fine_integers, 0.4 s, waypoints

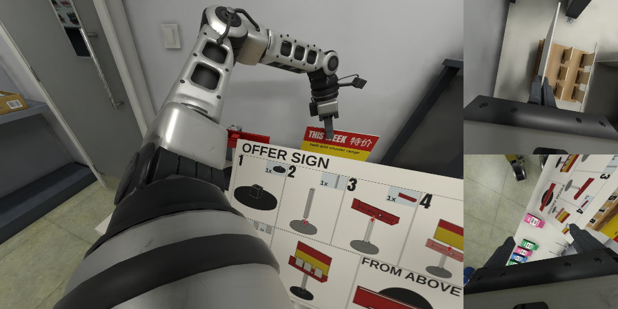R 404 10 354, 0 0 -100, 0 100 0, 110. L 523 414 184, 29 -24 -92, -65 -76 0, 2. Base. Head 71 36. Camera 69 83 434, 27 77 -58, 94 -33 0
40370,952,35450,0,-31414,20,11000,52297,41410,18371,27768,-10274,5512,234,0,0,0,12310,6207

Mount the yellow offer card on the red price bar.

40348,972,35458,1,-31418,21,11000,41312,46634,27603,27846,-10062,4995,42,-1,1,1,12306,6207
